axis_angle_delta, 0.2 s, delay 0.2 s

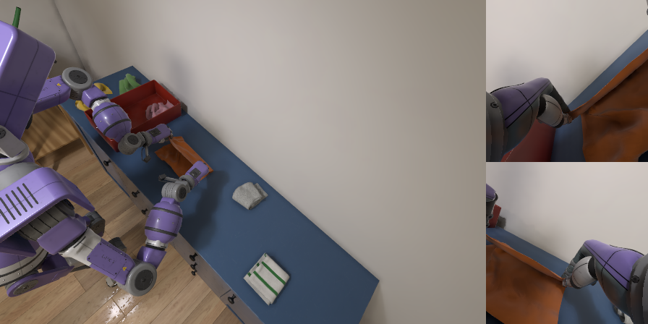R 555 -222 58, 46 19 -87, 88 3 47, 0, tips 10 40 125, 17 49 125, 7 45 63, -10 43 56. L 565 4 60, 48 15 -86, -88 9 -47, 0, tips 11 -42 124, 17 -51 125, 7 -45 63, -10 -44 56. Base. Camera 180 -614 1000, 49 26 -83, 67 -73 16

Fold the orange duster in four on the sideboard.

right position: -2.5 0.1 -1.2; rotation: -0.11 -0.99 -0.02 3.9; thumb: 0.8 2.4 -0.9; index: 0.4 -2.0 -0.9; middle: 0.0 0.0 0.1; ring: 0.0 0.0 0.0
left position: -2.4 0.0 -1.3; rotation: -0.02 -1.00 -0.03 3.8; thumb: 0.6 -2.0 -0.8; index: 0.4 2.1 -0.9; middle: 0.0 0.1 0.1; ring: 0.0 0.1 0.0
base: 0.0 0.0 0.0
